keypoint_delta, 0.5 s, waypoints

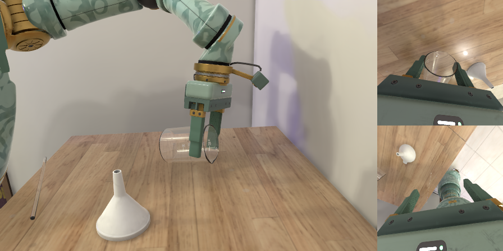R -285 37 342, 0 100 0, -69 0 -73, 110. L 21 218 514, -14 98 -14, -44 -19 -88, 68. Camera 281, -1 32 95, 100 4 0

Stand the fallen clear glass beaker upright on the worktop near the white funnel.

R500500500501500500501500500 L428477519497499506553493433
